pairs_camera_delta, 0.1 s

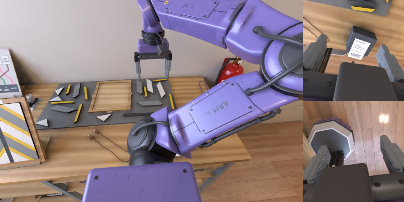R 348 578 55, 0 71 71, 7 71 -71, 94. L 5 -101 513, 0 71 70, 100 -7 7, 94. Base. Head 86 45. Camera 593, 0 -71 -71

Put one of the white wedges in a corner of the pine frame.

R: position x=+0 y=+0 z=+0 rotation rx=-0.1 ry=+0.0 rz=+0.0 | L: position x=-42 y=-12 z=+12 rotation rx=+0.0 ry=-13.4 rz=-13.4 | base forward=+0 left=+0 turn_left=+0.0
